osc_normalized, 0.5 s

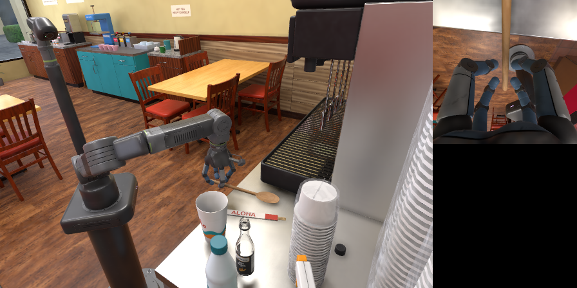R 512 -140 17, -4 4 -100, -99 -9 3, 37, tips 0 -27 147, 26 0 146, 0 26 146, -26 -1 146. Camera 410 -949 633, 11 87 -49, 99 -16 -6

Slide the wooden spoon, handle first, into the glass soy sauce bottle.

[0.322, -0.271, 0.027, -0.012, 0.005, -0.001, 0.50, 0.000, 0.000, 0.000, 0.000, 0.000, 0.000, 0.000, 0.000, 0.000, -0.007, 0.006, 0.002]
